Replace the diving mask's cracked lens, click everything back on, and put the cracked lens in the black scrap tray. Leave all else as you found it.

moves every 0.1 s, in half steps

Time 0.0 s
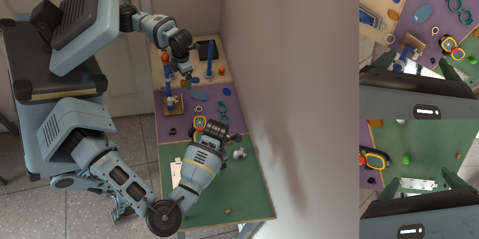C556 R522747369500600500545500411110e482699304 L495733463500600500544500410110e436686513

L500500500500500500460
L503488503500500500460
L508472509500500500460
L514454515500500500460
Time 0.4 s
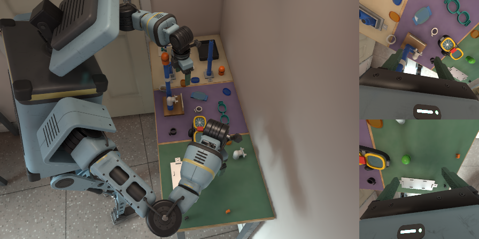C556 R522747369500600500545500411110e482699304 L496729464500600500544500410074e437685513

L515444519500500500462
L516446517
L513456514
L508474509
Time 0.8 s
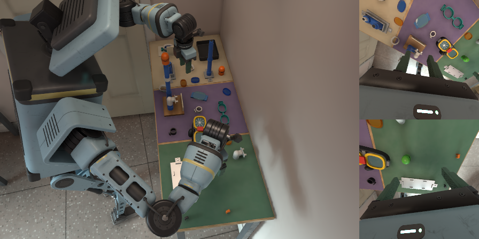C556 R522747369500600500545500411110e482699304 L499719468500600500544500410043e438679512

L503488505
hold
hold
hold
B501500497
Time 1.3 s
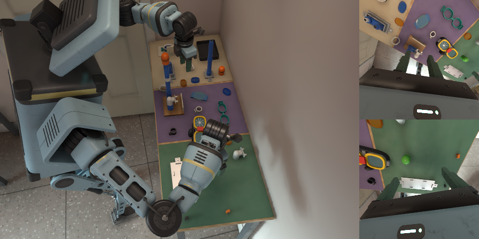C556 R522747369500600500545500411110e482699304 L499718468500600500544500410043e438678512

B502501488
B504503476
B507505465
B509506455
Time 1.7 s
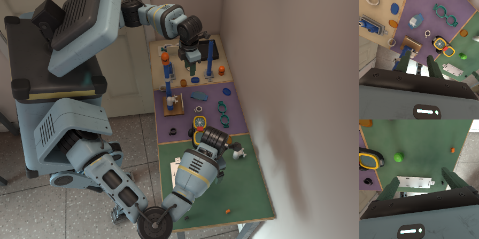C556 R520747360500600500538500407110e476699300 L505718461500600500537500407043e445678510

B510507444
B512507436
B514508430
B515509425
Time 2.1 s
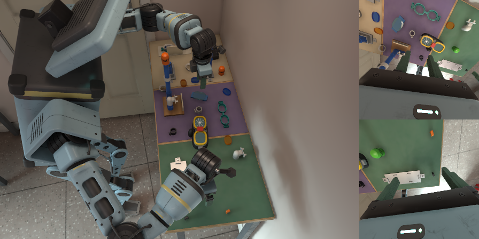C556 R512747340500600500519500402110e458699290 L516718441500600500518500402043e466678502

B515509422
B515509422
B514509423
B514509424
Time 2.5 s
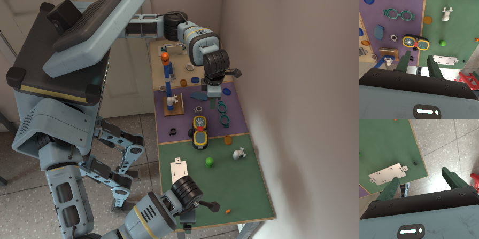C556 R498747320500600500498500400110e432699282 L524718419500600500498500400043e490678486

B513508430
B512507436
B511507444
B509506453
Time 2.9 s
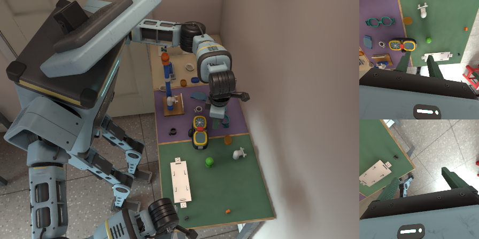C556 R481747303500600500477500403110e410699280 L527718394500600500476500403043e507678469

B507504464
L500500500 B505503475
B503502486
hold
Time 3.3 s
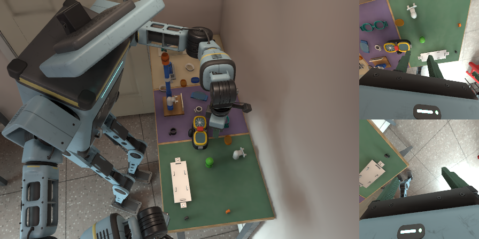C556 R475747299500600500471500404110e401699281 L527718386500600500470500405043e513678461

hold
hold
hold
hold
R508504523501496496460 L504518516500510500500
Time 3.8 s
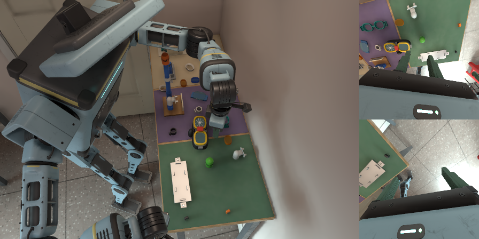C556 R475747299500600500471500404110e401699281 L526718387500600500470500405043e513678461

R517508549502492492460 L505538533500522500500
R528514581503484484460 L504556549500538500500
R538516603503478476460 L504564557500552500500
R542518619506472473460 L499570558500558500500
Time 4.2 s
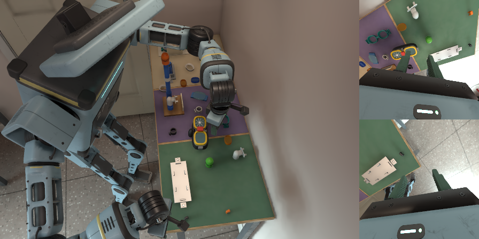C556 R481749315511599503482505402059e405705283 L527729396500600500446500416043e514685471

R545518624507472471460 L494572557500558500500
R547518624507472471460 L486572554500558500500
R546518626507470471470 L480574554500560500500e493526558
R544516626505470470500 L475572551500558500500
